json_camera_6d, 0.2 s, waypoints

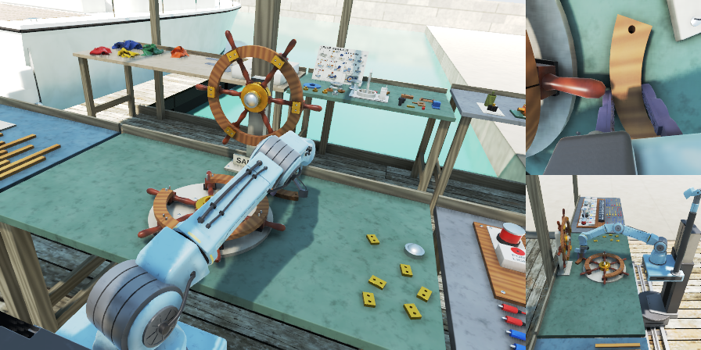R 40 58 1226, -40 70 59, 51 -37 78, 36. Base. Camera 651, 8 -87 -48
{"arm": {"position": [0.040, 0.058, 1.226], "rotation": [-0.764, -0.613, 0.204, 0.506, -0.372, 0.778], "gripper": 0.036}, "base": [0.000, 0.000, 0.000]}

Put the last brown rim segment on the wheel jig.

{"arm": {"position": [0.040, 0.059, 1.226], "rotation": [-0.765, -0.611, 0.204, 0.506, -0.374, 0.777], "gripper": 0.000}, "base": [0.000, 0.000, 0.000]}
